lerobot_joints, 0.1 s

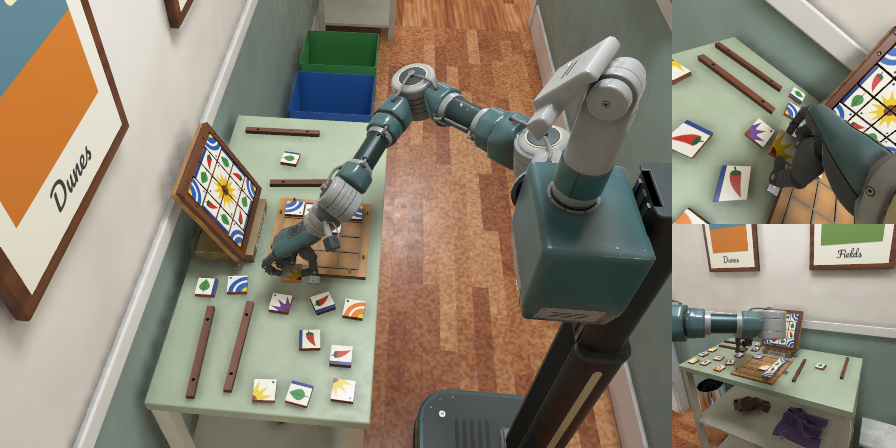R joints 79 50 -97 115 43 -57 76, 532 -83 53, -1 14 -99, 99 12 1, 24, tips 17 20 107, 16 74 107, 7 45 63, -10 43 56, -22 42 51. Torso joints 706. Base. Camera 357 698 1105, 7 -67 -74, -100 -9 0
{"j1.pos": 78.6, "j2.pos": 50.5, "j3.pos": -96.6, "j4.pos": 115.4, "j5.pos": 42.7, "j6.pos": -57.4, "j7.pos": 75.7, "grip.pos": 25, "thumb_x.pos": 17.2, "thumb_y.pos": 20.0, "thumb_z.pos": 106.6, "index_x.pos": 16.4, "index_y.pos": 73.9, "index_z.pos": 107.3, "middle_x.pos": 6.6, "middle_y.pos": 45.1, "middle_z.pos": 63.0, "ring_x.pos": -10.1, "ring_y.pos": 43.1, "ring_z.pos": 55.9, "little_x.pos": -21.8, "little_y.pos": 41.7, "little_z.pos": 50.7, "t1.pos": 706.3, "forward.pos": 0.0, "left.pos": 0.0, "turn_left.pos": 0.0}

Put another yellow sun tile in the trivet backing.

{"j1.pos": 78.1, "j2.pos": 58.7, "j3.pos": -96.2, "j4.pos": 116.9, "j5.pos": 44.6, "j6.pos": -53.7, "j7.pos": 71.1, "grip.pos": 9, "thumb_x.pos": 17.2, "thumb_y.pos": 28.9, "thumb_z.pos": 104.1, "index_x.pos": 18.2, "index_y.pos": 64.2, "index_z.pos": 104.2, "middle_x.pos": 6.7, "middle_y.pos": 44.4, "middle_z.pos": 62.6, "ring_x.pos": -10.2, "ring_y.pos": 43.4, "ring_z.pos": 55.8, "little_x.pos": -21.5, "little_y.pos": 41.7, "little_z.pos": 50.7, "t1.pos": 706.4, "forward.pos": 0.0, "left.pos": -0.1, "turn_left.pos": 0.0}
